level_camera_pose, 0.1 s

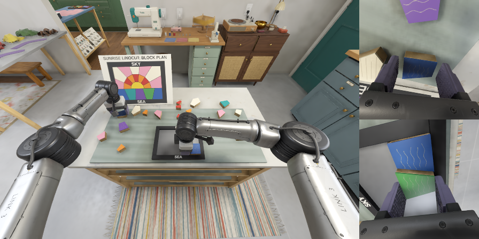R 26 523 249, 0 100 0, 0 0 -100, 52. L -351 534 476, -1 100 0, -98 -1 -18, 67. Base. Head 0 52. Camera 1318, 0 78 62, 100 0 0
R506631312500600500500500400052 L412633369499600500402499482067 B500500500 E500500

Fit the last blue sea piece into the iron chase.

R507633312500600500500500400046 L412634369500600500402500482047
